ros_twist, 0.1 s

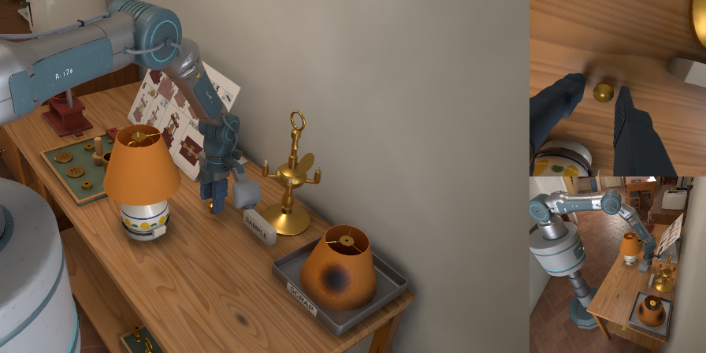R 672 71 34, 0 0 -100, -28 -96 0, 42. Base. Camera -142 -660 948, 65 47 -59, 62 -78 7

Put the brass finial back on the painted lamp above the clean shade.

twist: {linear: {x: 0.010, y: 0.017, z: -0.022}, angular: {x: 0.00, y: 0.00, z: 0.00}}
gripper: {position: 0.042}
cmd_vel: {linear: {x: 0.000, y: 0.000}, angular: {z: 0.00}}
